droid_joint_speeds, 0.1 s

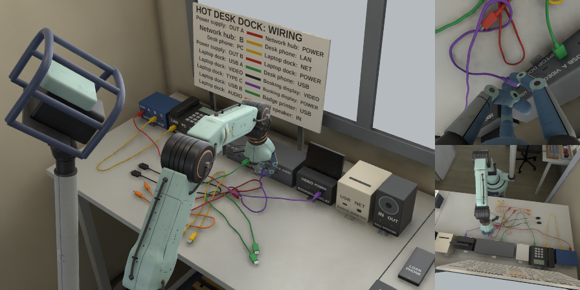R joints -10 21 73 -3 63 -4, 600 100 66, 16 2 -99, 95 26 16, 20, tips 0 28 102, 10 6 147, -13 5 148. Torso joints 41. Base. Camera -501 -759 1179, 59 56 -58, 65 -76 -7

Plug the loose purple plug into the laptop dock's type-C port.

[-0.04, -0.01, -0.05, -0.20, 0.02, 0.85, 0.97, 0.000, 0.000, 0.000, 0.000, 0.000, 0.000, 0.000, 0.000, 0.000, 0.000, 0.000, 0.000, 0.00]
